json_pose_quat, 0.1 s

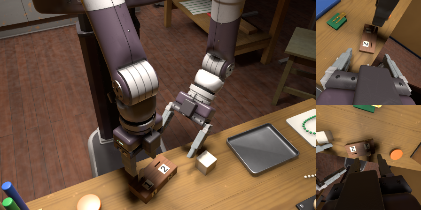R 541 -39 117, 0 0 -100, 51 -86 0, 52. L 484 65 77, 35 -59 -72, -84 -54 4, 94. Camera 902 -109 637, -69 21 -69, 29 96 0
{"right": {"position": [0.541, -0.039, 0.117], "rotation": [0.002, 0.964, 0.266, 0.000], "gripper": 0.052}, "left": {"position": [0.484, 0.065, 0.077], "rotation": [0.193, 0.818, -0.439, 0.317], "gripper": 0.094}}

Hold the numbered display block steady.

{"right": {"position": [0.541, -0.040, 0.112], "rotation": [0.002, 0.964, 0.265, 0.001]}, "left": {"position": [0.486, 0.060, 0.068], "rotation": [0.195, 0.808, -0.451, 0.326]}}
